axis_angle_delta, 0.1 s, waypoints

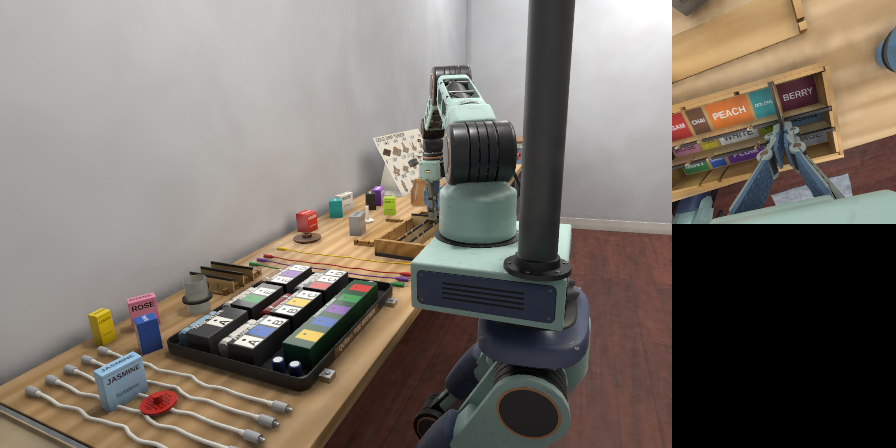R 287 -620 828, 0 0 -100, -9 -100 0, 3. Base. Camera -122 798 1235, 46 -84 -28, -88 -46 -7

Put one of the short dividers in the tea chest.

position: 0.0 0.1 -1.2; rotation: -0.84 0.00 0.55 0.8; gripper: 0.0
base: 0.1 -0.1 0.0
